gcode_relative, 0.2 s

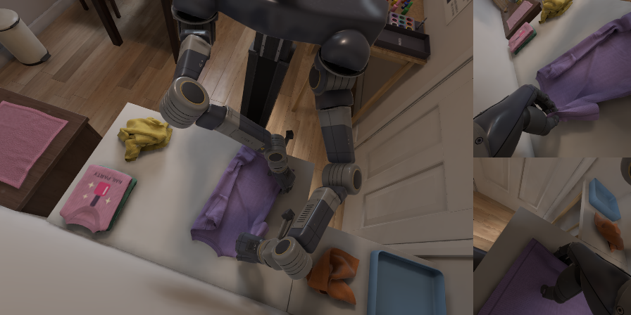R 288 202 804, -4 -24 -97, 15 96 -24, 47, tips 15 16 124, 21 78 126, 4 78 125, -13 77 122, -28 79 109. L 561 191 863, -1 22 -97, -5 97 22, 2, tips 16 -40 123, 21 -57 125, 4 -57 125, -12 -52 122, -28 -55 109. Base. Camera 628 104 1615, -41 -9 -91, -37 93 7

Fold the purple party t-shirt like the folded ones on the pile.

T1 G91 G1 X-14.6 Y1.3 Z-0.2 A0.0 B0.0 C0.0 S46.5
T2 G91 G1 X0.0 Y0.0 Z0.0 A0.0 B0.0 C0.0 S0.0
